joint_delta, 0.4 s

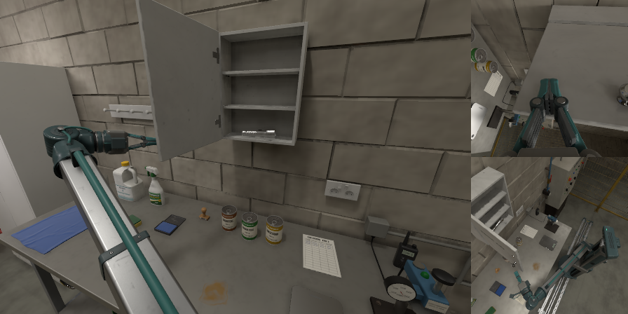R joints -72 116 245 237 -87 -103 -30, 511 697 562, 87 -47 -15, 17 0 99, 0. Torso joints 591. Base. Head 22 19. Camera 42 204 723, 88 35 -33, 37 -93 0

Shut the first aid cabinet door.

R505501497497501502499500 B500500500 E501500
